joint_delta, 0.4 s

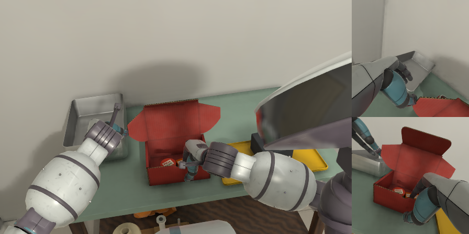R joints 66 20 -60 110 5 -79 74, 708 117 70, 21 28 -94, 98 -6 20, 28, tips 22 25 154, 22 92 155, 9 54 93. L joints 62 53 -39 105 23 -61 116, 852 337 162, 58 -47 -66, -57 -81 8, 44, tips 21 -27 153, 30 -91 155, 6 -92 155. Torso joints 446. Base. Camera -79 212 883, 80 -7 -60, -14 -99 -7

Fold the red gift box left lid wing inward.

R495500499494500509503499t500500500i500500500m500500504 L507523487503615591390523t501517500i500493500m500493500 B500500500
